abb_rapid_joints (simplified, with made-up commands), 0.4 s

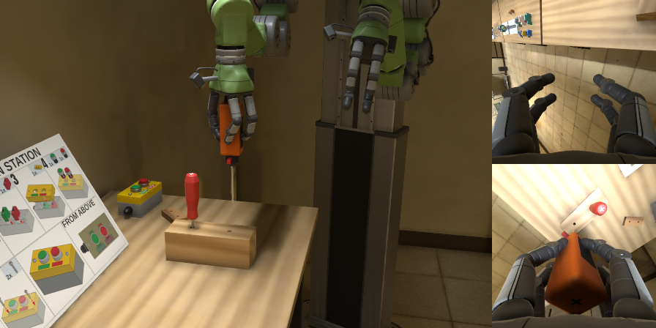R joints -23 45 42 25 123 144 -105, 621 36 286, 0 0 -100, -32 -95 0, 17, tips 20 -15 144, 18 17 145, -18 18 145, -18 -18 145. L joints 9 -18 83 79 44 -130 61, 563 287 387, 62 15 -77, -68 -37 -63, 58, tips 18 37 147, 18 -37 147, -18 -37 147, -18 37 147. Torso joints 823. Base. Camera 1483 693 579, -77 -56 -31, -58 81 0
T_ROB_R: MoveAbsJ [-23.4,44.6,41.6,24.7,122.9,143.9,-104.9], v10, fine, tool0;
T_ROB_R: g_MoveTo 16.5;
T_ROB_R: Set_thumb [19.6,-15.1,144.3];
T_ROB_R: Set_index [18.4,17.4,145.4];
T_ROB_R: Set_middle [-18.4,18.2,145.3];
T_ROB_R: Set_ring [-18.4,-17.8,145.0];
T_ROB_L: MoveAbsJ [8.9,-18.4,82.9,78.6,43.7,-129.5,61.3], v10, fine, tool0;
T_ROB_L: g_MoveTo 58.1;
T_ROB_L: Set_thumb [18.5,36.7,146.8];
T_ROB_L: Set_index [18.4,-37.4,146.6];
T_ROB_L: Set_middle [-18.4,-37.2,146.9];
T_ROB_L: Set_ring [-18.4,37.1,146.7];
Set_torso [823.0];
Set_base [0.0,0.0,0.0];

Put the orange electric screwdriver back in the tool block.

T_ROB_R: MoveAbsJ [-23.3,41.9,37.0,29.4,127.0,138.6,-100.9], v150, fine, tool0;
T_ROB_R: g_MoveTo 2.0;
T_ROB_R: Set_thumb [17.9,24.3,116.7];
T_ROB_R: Set_index [18.4,-36.7,99.2];
T_ROB_R: Set_middle [-18.4,-35.7,100.2];
T_ROB_R: Set_ring [-18.4,35.0,101.0];
T_ROB_L: MoveAbsJ [8.7,-18.3,82.4,79.0,42.4,-129.2,60.7], v10, fine, tool0;
T_ROB_L: g_MoveTo 58.5;
T_ROB_L: Set_thumb [18.5,36.5,146.8];
T_ROB_L: Set_index [18.4,-37.9,146.7];
T_ROB_L: Set_middle [-18.4,-37.6,147.2];
T_ROB_L: Set_ring [-18.4,37.7,147.1];
